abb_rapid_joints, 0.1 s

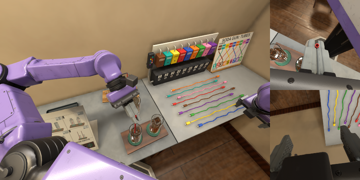R joints 148 67 36 122 -72 -101 -51, 488 -377 1115, 33 -38 -86, 76 65 0, 94. L joints 114 68 83 135 123 81 -83, 270 78 1184, -38 -61 -69, -85 53 0, 5. Torso joints 826. Base. Head 20 51. Camera 122 26 1537, 59 22 -78, 34 -94 0
T_ROB_R: MoveAbsJ [148.0,66.5,35.5,121.8,-71.7,-100.7,-51.3], vmax, fine, tool0;
T_ROB_R: g_MoveTo 94.0;
T_ROB_L: MoveAbsJ [113.8,67.6,83.2,135.2,123.1,80.8,-83.5], vmax, fine, tool0;
T_ROB_L: g_MoveTo 4.5;
Set_torso [826.2];
Set_base [0.0,0.0,0.0];
Set_head [19.9,50.9];

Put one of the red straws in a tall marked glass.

T_ROB_L: MoveAbsJ [112.7,68.2,82.5,135.8,123.0,79.6,-84.1], vmax, fine, tool0;
T_ROB_L: g_MoveTo 0.0;
Set_base [0.3,0.0,0.0];
Set_head [19.8,50.9];
